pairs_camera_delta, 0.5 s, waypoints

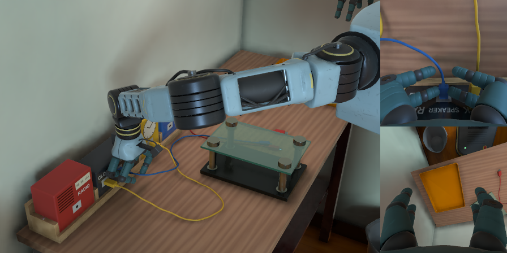R 506 -358 1582, -1 85 52, -70 37 -61, 112, tips 19 -66 131, 19 66 131, -19 66 131, -19 -66 131. L -144 131 1280, 1 85 52, -52 45 -73, 24, tips 19 20 109, 19 -20 110, -19 -14 105, -19 14 105. Base. Camera 1599, 1 -85 -52

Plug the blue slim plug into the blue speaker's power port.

R: position x=+1 y=+0 z=+0 rotation rx=+0.0 ry=+0.0 rz=+0.1 | L: position x=+47 y=-81 z=-52 rotation rx=-0.5 ry=+13.1 rz=+8.7 grip=+41 thumb thumb_x=+0 thumb_y=+24 thumb_z=+19 index index_x=+0 index_y=-25 index_z=+21 middle middle_x=+0 middle_y=-30 middle_z=+26 ring ring_x=+0 ring_y=+30 ring_z=+26 | base forward=+0 left=+0 turn_left=+0.0
